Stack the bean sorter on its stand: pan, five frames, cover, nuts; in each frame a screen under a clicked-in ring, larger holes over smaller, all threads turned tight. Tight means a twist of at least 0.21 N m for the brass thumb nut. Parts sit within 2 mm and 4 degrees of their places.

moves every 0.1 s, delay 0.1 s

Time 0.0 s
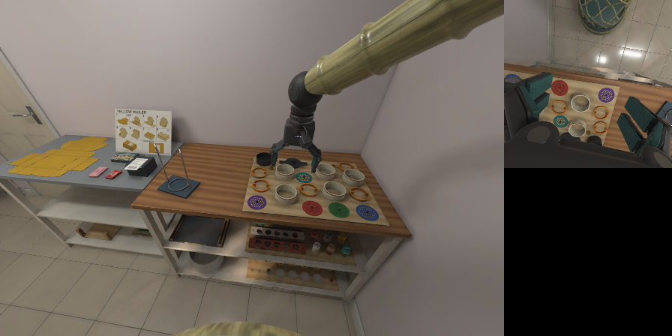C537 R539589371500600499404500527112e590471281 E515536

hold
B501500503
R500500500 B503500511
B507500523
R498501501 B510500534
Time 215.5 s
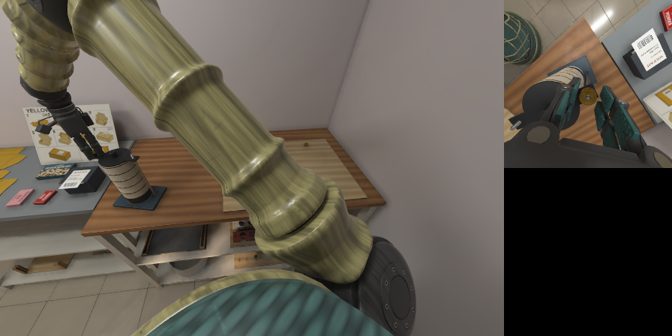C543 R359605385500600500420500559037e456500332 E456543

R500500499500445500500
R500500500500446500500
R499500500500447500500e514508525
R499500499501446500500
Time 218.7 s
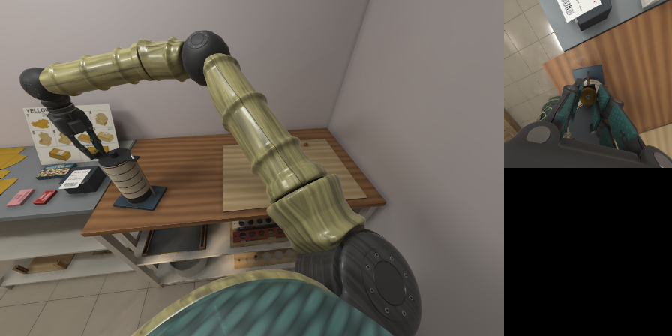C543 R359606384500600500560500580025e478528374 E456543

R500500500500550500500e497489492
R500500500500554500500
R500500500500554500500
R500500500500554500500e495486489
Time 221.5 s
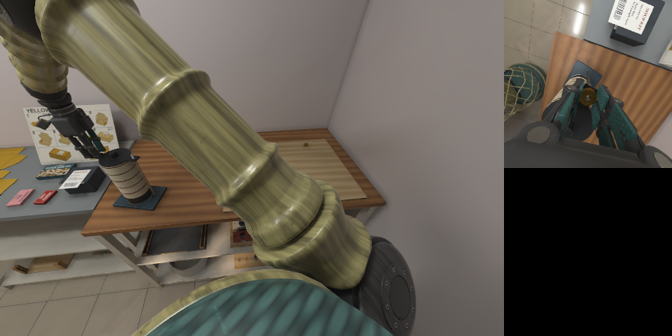C543 R359606385499600500504500600025e448500318 E456543

hold
hold
R500500500500499500512
hold
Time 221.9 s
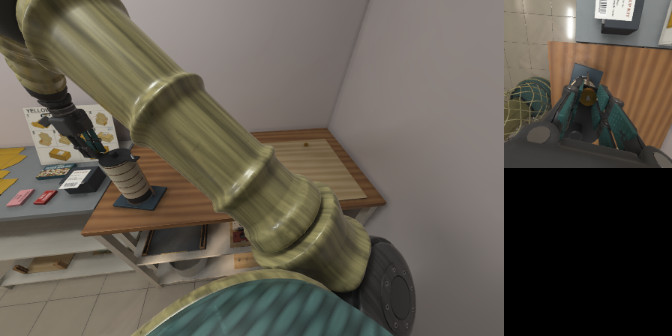C543 R359606385500600500511500599025e448500318 E456543

hold
hold
R501495499500499500500
R501483499500496500500
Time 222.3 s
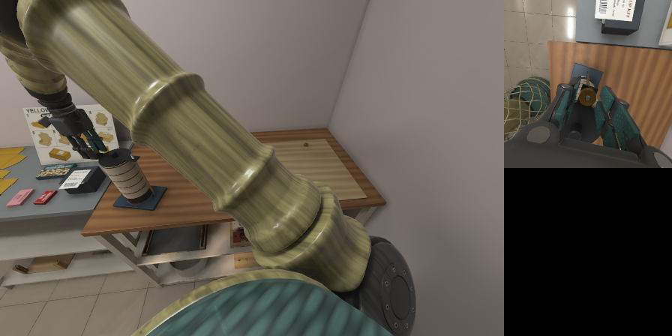C543 R359606385500600500510500599037e448500318 E456543

R507474501500492500500
R525478506500488500500
R542486511500486500500
R551493513500486500500
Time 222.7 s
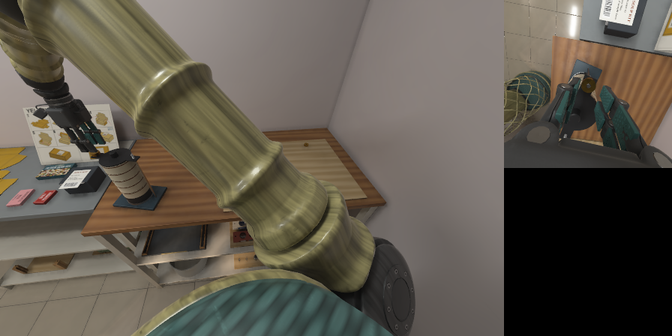C543 R367597387500600500496500600037e457491319 E456543

R553497514500487499500
R553499513500487499500e538477514
R552500513500486499500
R553500515500486500500
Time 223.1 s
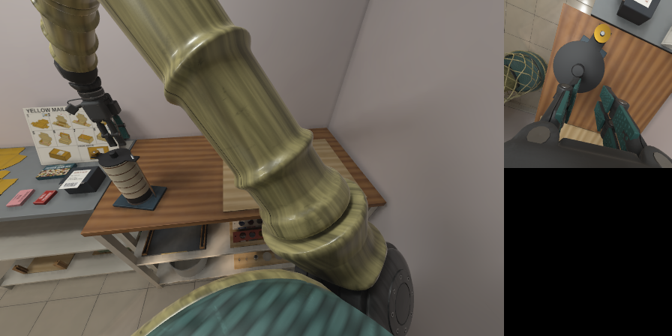C543 R390596393500600500476500597037e474480324 E456543

R553501516500486500500
R551503516500487499500
R550507518500487499500e537492520
R549511520500486499500e538495523
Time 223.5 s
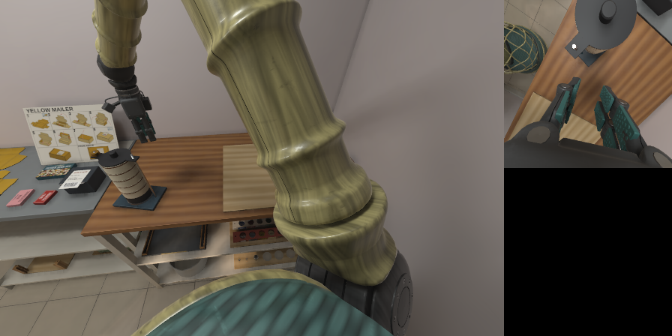C543 R413597400499600500456500590037e490474332 E456543

R549513522500486499500e536498523
R548514522500486499500
R547514521500486500503
R548514521500487500500
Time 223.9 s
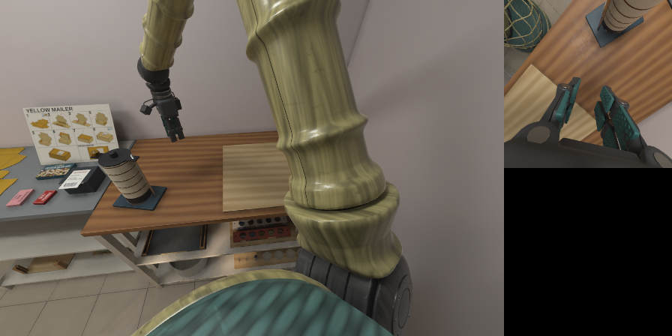C543 R434603409500600500437500578037e507474342 E456543

R548514522500487499500e537505522
R547515523501486499500e537507522
R547515522501486500500e537507520
R548515521500486500500e537508519
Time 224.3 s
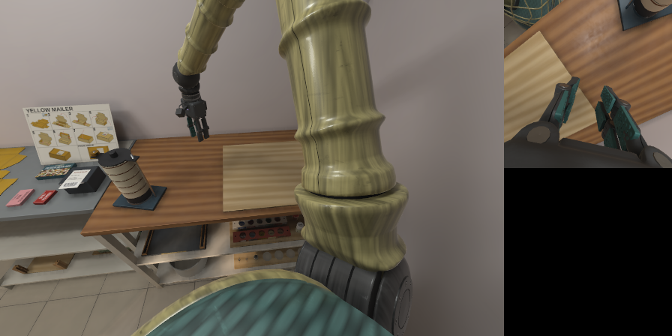C543 R456609419500600500422500563040e524477351 E456543

R548514522500487499500e537510519
R547514522500487499500e537512518
R547515522500486500503e538513516
R547515522501486500500e539514515
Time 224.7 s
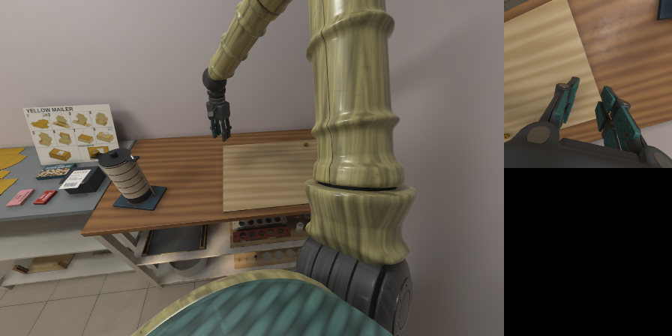C543 R477616428500600499411500545040e541482359 E456543

R547514521501487499500e538515514
R547514521500487499500
R548515522500486499500
R548514523501486500500e538519510
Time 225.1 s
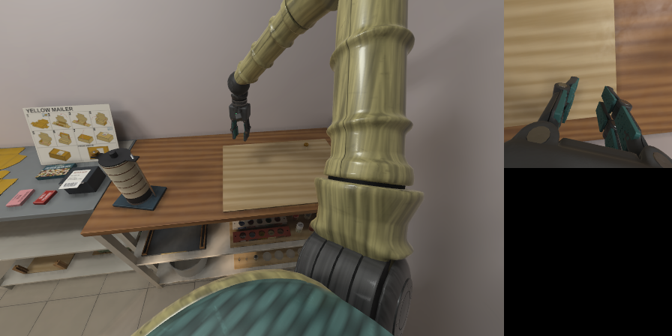C543 R498622438500600499403500525043e559490365 E456543

R547514522501486500500e539520509
R548515521501486499500e538522509
R547514521501487499500
R547514521500487499500
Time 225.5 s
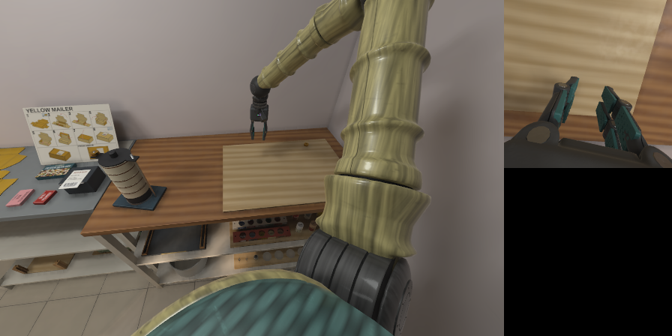C543 R519629448500600500400500504043e576499369 E456543

R547514522500486499503e534525506
R547515522501486500500e535526505
R547515522501486500500e532526504
R547514521500487499500e529527503
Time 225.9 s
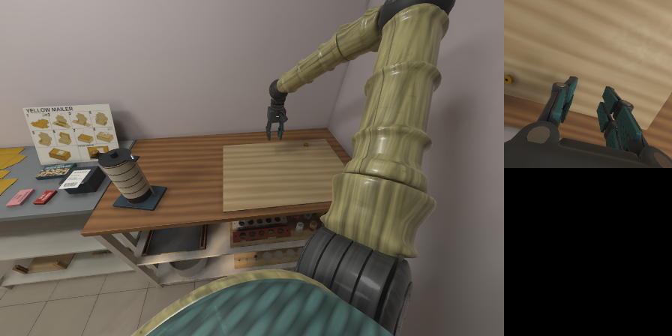C543 R540636457499600500402499483046e591511371 E456543

R546513521501487499500e527527502
R547513521501486499500e526528502
R547514521501486499500e524529503
R546514521501487500500e518527504
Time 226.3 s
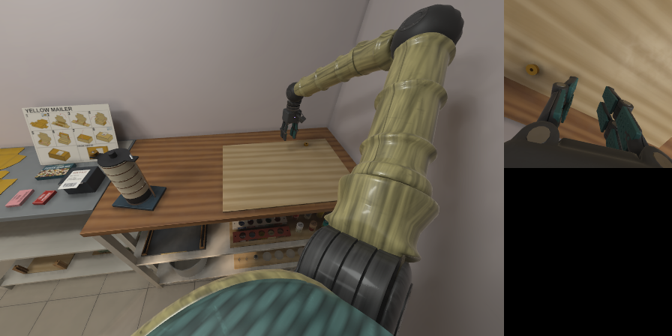C543 R561642466500600499407499462046e603524371 E456543

R545514520501487499503e508521506
R545515519501487499503e508525507
R539516517501489499500e512533508
R528518511501492499500
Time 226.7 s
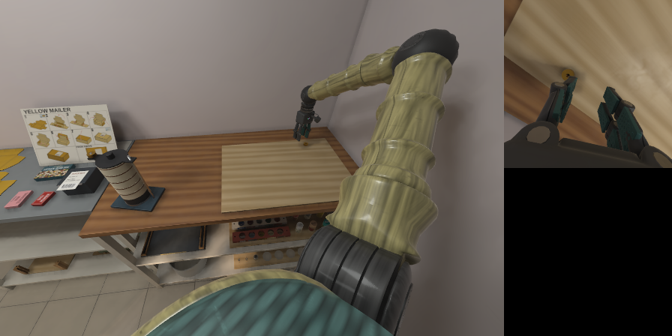C544 R580651474499600499417499445049e605533370 E456543

R516516505501496499500
R504507499
R496497495
hold
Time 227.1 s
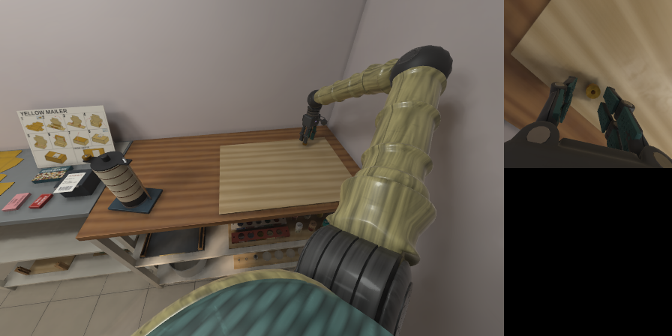C544 R584659473499600499420499441049e601535365 E456543

hold
hold
hold
hold
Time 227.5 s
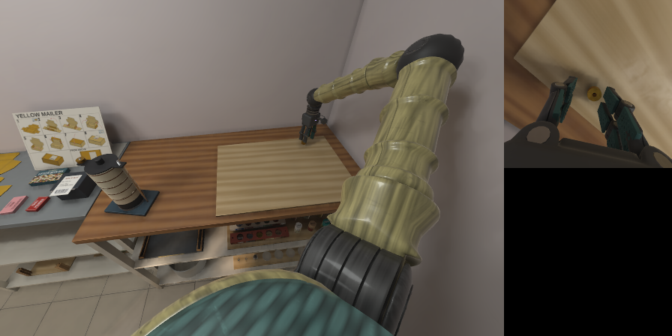C545 R580658469499600500419500441049e597530359 E456543

hold
hold
hold
hold
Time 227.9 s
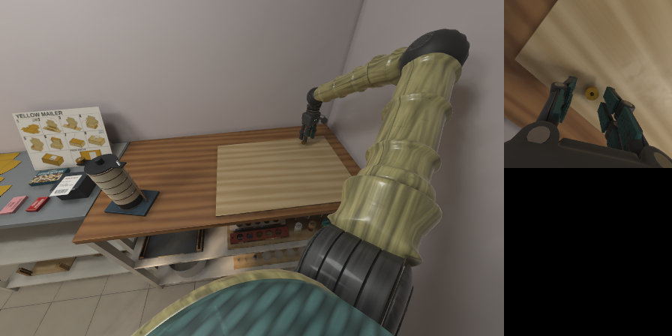C545 R580657468500600500419500442049e598529359 E456543

hold
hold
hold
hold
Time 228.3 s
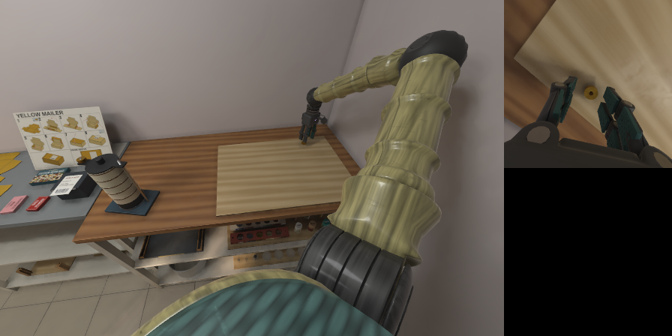C545 R581657469500600500419500441049e598530360 E456543

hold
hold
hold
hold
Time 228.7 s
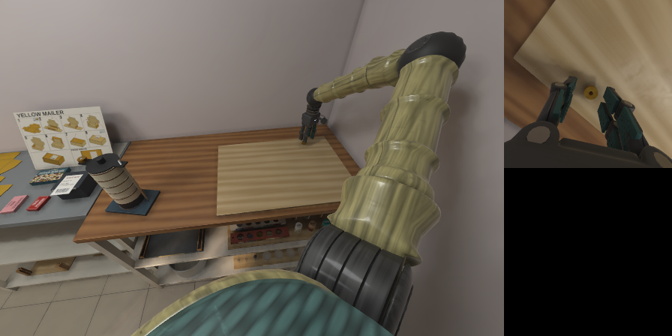C545 R581657469500600500419500441049e599530361 E456543

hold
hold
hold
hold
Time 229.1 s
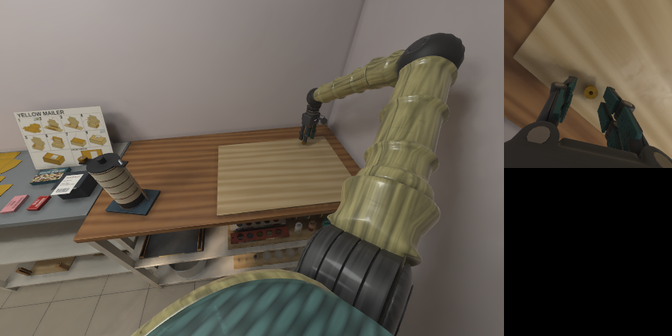C545 R581657470500600500419500441049e599531362 E456543

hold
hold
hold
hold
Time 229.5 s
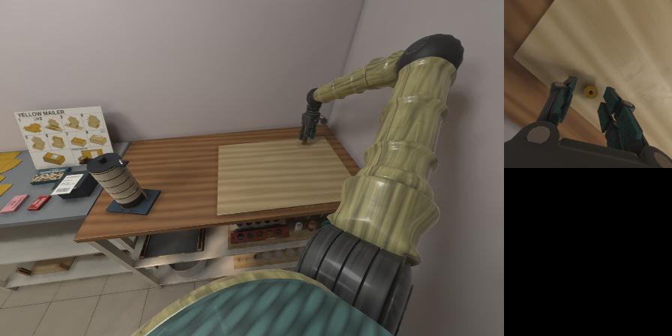C545 R582657470500600500419500441049e599531363 E456543

R490509499
R489517498
R491520498
R492515499
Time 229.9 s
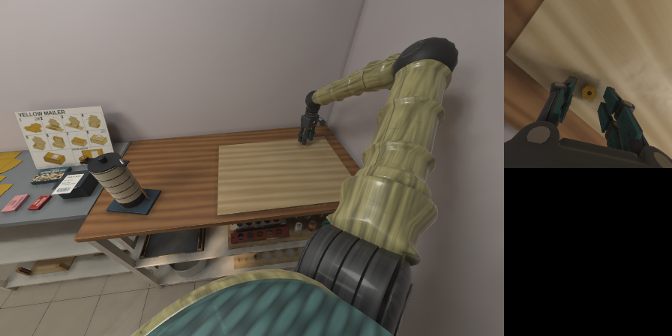C545 R581662471500600500419500441049e599534365 E456543

R494508499
hold
R493499498
R493499498500499500460
